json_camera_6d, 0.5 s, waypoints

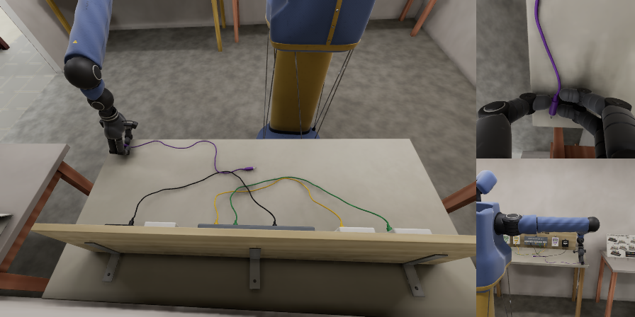R -481 -51 938, -9 56 82, -4 82 -57, 10, tips 0 -18 158, 15 15 157, -15 13 160. Camera 1570, -6 -56 -83
{"arm": {"position": [-0.481, -0.051, 0.938], "rotation": [0.995, 0.084, 0.054, -0.038, 0.822, -0.568], "gripper": 0.010, "thumb": [0.000, -0.018, 0.158], "index": [0.015, 0.015, 0.157], "middle": [-0.015, 0.013, 0.160]}}

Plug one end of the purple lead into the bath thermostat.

{"arm": {"position": [-0.481, -0.051, 0.944], "rotation": [0.994, 0.085, 0.063, -0.035, 0.827, -0.561], "gripper": 0.000, "thumb": [0.000, 0.004, 0.144], "index": [0.015, 0.000, 0.150], "middle": [-0.015, -0.007, 0.149]}}
